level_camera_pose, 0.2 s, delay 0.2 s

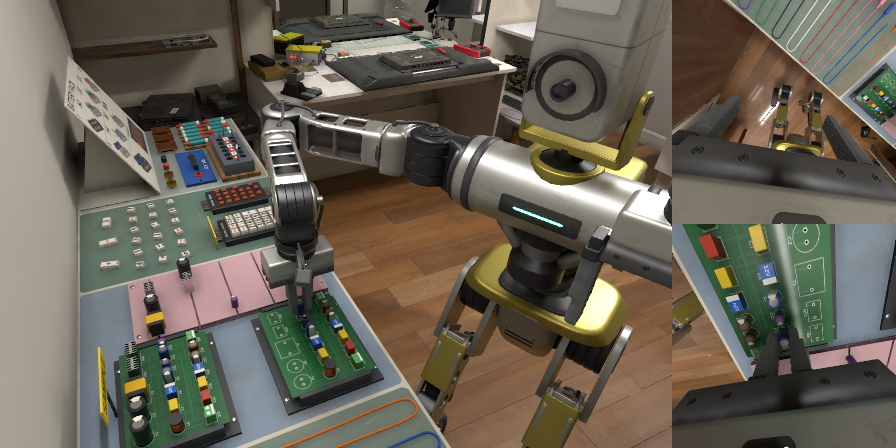R -62 594 610, 0 100 0, -92 0 -40, 14. L 265 313 274, 0 100 0, -75 0 66, 110. Base. Camera 639, 0 57 82, 100 0 0
R484648402500600500408500460014 L566578319500600500425500566110 B500500500

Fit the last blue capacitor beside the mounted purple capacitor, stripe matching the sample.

R485649402500600500408500460000
